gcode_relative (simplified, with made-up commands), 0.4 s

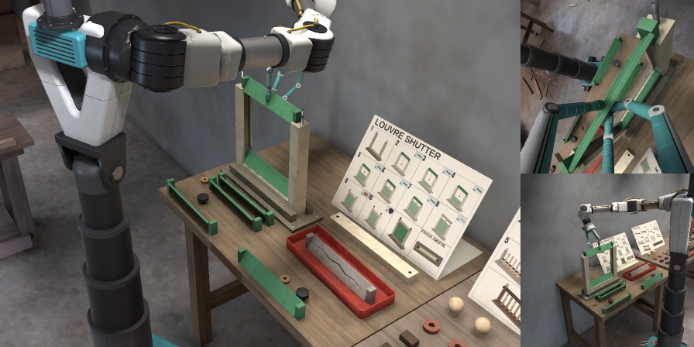R 571 -140 332, -50 22 -84, 75 -36 -55, 2, tips 0 -10 198, 4 5 197, -4 5 197. Base. Camera -869 -966 1206, 71 42 -56, 52 -86 0

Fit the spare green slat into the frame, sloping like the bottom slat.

G91 G1 X0.0 Y0.0 Z0.0 A0.0 B0.0 C0.0 S0.0
M100 (thumb) 0.0 -11.6 4.8
M100 (index) 9.9 7.1 5.9
M100 (middle) -10.0 7.4 6.1
